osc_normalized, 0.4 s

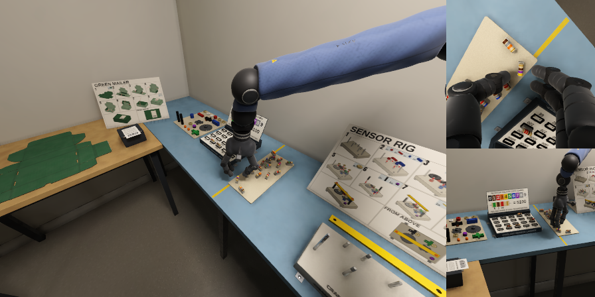R 585 19 67, 0 1 -100, 8 100 1, 35, tips 0 -29 176, 15 28 178, -15 29 178. Camera 141 10 541, 77 13 -62, 16 -99 0

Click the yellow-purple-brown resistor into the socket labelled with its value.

[-0.007, -0.002, -0.028, -0.005, 0.006, -0.018, 0.54, 0.000, 0.000, 0.000, 0.000, 0.000, 0.000, 0.000, 0.000, 0.000]
